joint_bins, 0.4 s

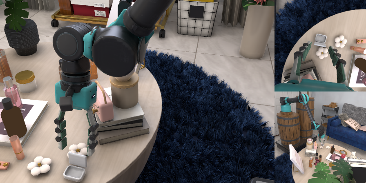R joints -88 79 146 16 90 90, 164 717 78, -28 1 -96, 4 100 0, 64. Camera -276 447 606, 78 20 -60, 24 -97 -1

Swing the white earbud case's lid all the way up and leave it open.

120 97 115 98 127 136 228
